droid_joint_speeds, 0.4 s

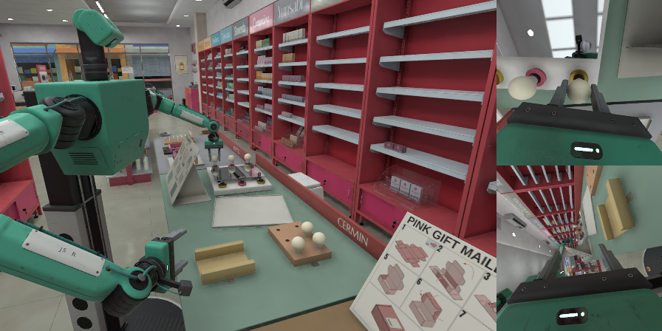R joints 58 86 -101 105 3 56 -46, 412 -351 183, 22 96 -16, 1 -16 -99, 74. L joints 98 107 -124 89 89 -64 -98, 284 747 94, 0 -2 -100, -99 -16 0, 44. Torso joints 752. Base. Camera 646 -1005 618, -8 95 -30, 100 8 -2

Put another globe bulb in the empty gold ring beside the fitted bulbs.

[0.00, -0.01, 0.00, -0.01, 0.00, 0.00, 0.00, 0.33, 0.01, 0.00, -0.01, 0.00, -0.01, 0.01, -1.83, 0.64, 0.002, 0.000, 0.000, 0.000]
